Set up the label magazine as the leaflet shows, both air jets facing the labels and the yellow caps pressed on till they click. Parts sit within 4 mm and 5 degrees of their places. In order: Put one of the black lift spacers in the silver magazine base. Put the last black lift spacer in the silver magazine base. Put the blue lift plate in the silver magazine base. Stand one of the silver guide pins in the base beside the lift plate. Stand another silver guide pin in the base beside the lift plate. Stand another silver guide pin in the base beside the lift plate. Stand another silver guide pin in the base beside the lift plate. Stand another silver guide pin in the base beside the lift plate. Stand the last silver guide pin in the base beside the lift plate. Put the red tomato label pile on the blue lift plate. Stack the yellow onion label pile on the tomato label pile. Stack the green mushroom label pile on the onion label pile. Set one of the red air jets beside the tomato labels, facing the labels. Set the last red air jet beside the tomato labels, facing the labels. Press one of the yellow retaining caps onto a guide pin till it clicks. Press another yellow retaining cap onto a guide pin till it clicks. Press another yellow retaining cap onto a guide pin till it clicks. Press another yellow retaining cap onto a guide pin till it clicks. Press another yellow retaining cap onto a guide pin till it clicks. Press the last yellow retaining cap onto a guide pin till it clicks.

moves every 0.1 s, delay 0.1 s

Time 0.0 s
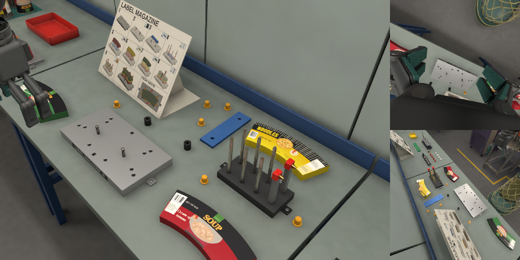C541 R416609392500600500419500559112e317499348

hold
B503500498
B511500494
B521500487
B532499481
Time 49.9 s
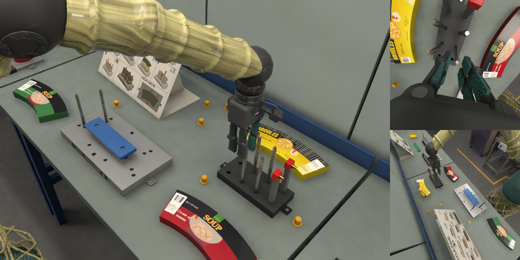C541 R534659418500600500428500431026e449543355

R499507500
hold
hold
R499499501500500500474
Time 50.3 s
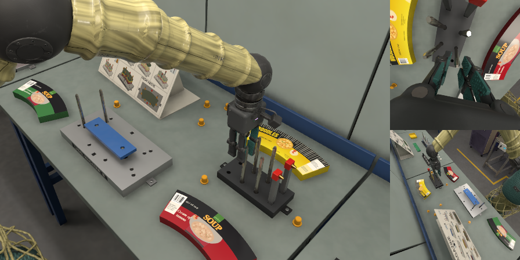C541 R534662418500600500428500431026e451544355

hold
hold
hold
R500498500
R500488500
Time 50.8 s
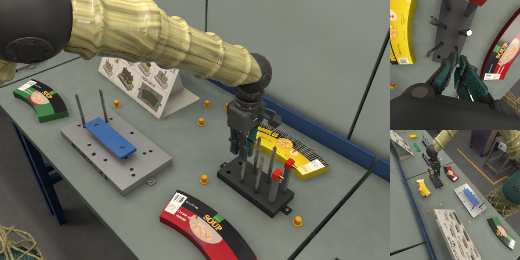C541 R534662418500600501428500431009e451544355

R499477501
R494472502
R487473505
R474481508499500500500
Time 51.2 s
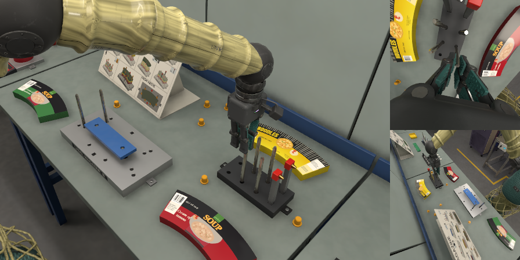C541 R533654419500600501428501431009e448541354

R463489512
R454492515
R449492517
R447492518
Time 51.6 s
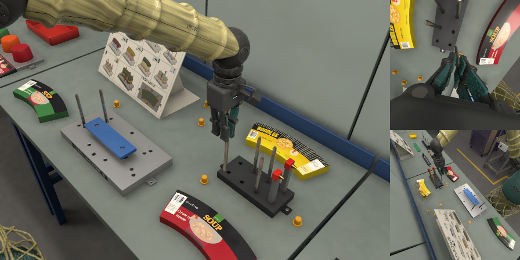C541 R519649424500600500428500431009e440532354

R446493518
R447493517
R447493517
R447493518
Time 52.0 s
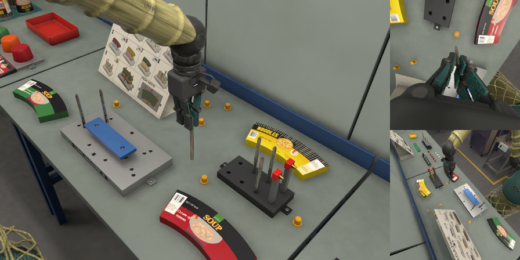C541 R496646431501600500428501431009e428522356

R447493518
R447492518
R447493518
R447495518
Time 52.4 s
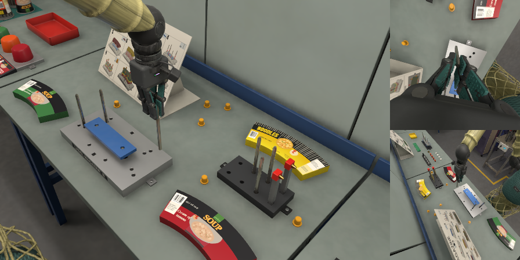C541 R470642440501600500428501431009e414512361

R447498518
R447500518
R446499518
R446499518
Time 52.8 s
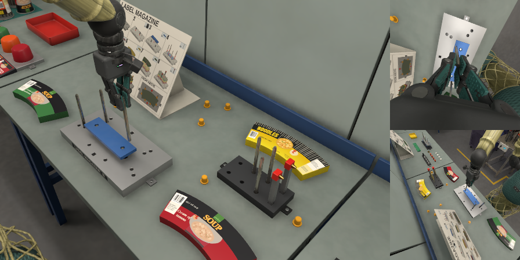C541 R450642446501600500428501431009e405507365

R447500518
R450503517
R455506516
R467513512
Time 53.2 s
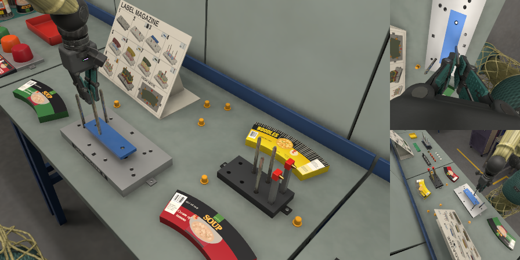C541 R427642454501600500428501431009e394503372

R480519507
R492519504
R498515502500500500500
R499508500
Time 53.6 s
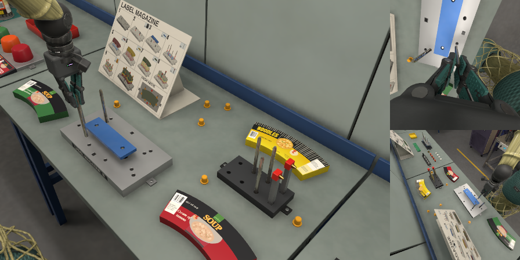C541 R418649457500600500428500431009e392503380

R499502500
hold
hold
hold
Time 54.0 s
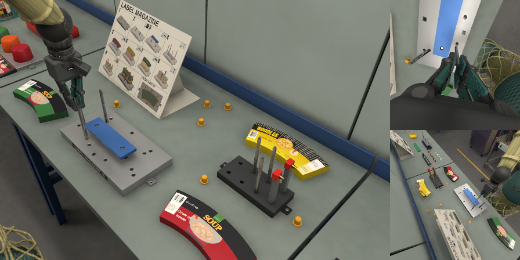C541 R418651457500600500428500431009e392503382

hold
R502504497
R504508494
R504509496
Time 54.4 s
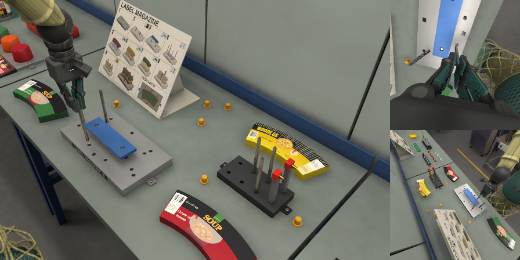C541 R418652456500600500428500431009e393504382

R502507498
R500508500
R499509500
R500512500
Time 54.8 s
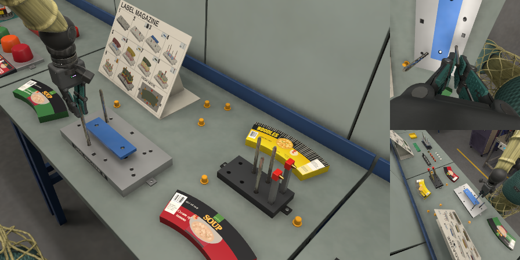C541 R419656456500600500428500431009e394505384

R500513500
R500510500
R500506500
R499503500
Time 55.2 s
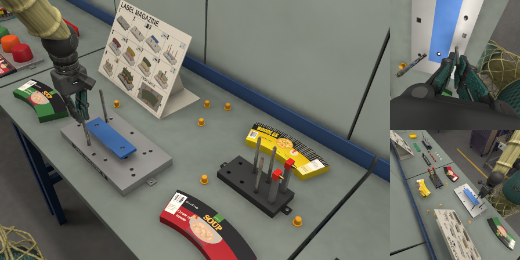C541 R419661456500600500428500431009e396506388

hold
hold
R500500500500500500517
R500499500
